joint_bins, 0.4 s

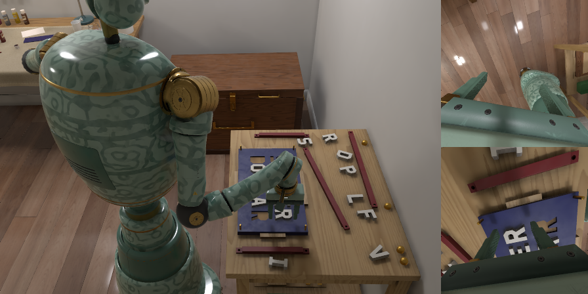R joints -21 5 44 123 71 -134 -13, 163 -456 56, 0 0 -100, -48 88 0, 66. L joints 23 67 -46 108 87 -89 61, 349 383 73, 0 0 -100, 0 -100 0, 110. Torso joints 418. Base. Camera -609 -770 1055, 62 43 -65, 54 -84 -5

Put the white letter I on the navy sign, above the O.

97 118 171 124 138 157 87 153 128 128 128 128 128 128 128 255 128 128 128 128
